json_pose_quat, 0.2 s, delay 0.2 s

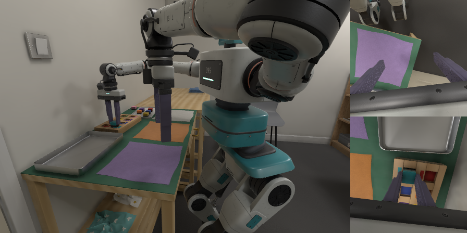R 545 -257 63, 0 0 -100, 89 -46 0, 31. L 350 175 183, 0 0 -100, 0 100 0, 128. Base. Camera 403 622 357, -19 -93 -31, -98 20 -1
{"right": {"position": [0.545, -0.257, 0.063], "rotation": [0.000, -0.855, -0.519, 0.001], "gripper": 0.031}, "left": {"position": [0.350, 0.175, 0.183], "rotation": [0.000, 0.000, -1.000, 0.000], "gripper": 0.128}, "base": [0.000, 0.000, 0.000]}

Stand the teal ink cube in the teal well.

{"right": {"position": [0.544, -0.257, 0.056], "gripper": 0.027}}
